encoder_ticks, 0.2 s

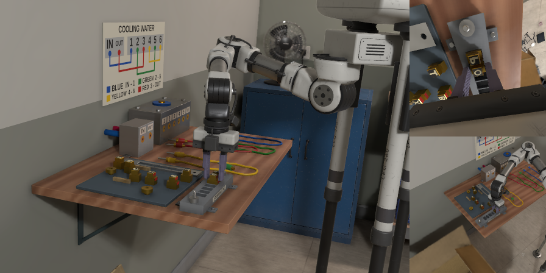R joints 51 104 -94 131 -81 78 19, 587 91 47, -1 0 -100, -87 49 1, 30. Torso joints 655. Base. Camera 847 1292 470, -18 -95 -25, -98 17 6
2626,3228,981,3541,1122,2940,2259,30,655,0,0,2048

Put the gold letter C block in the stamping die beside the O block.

2628,3233,991,3540,1132,2945,2256,30,655,0,0,2048
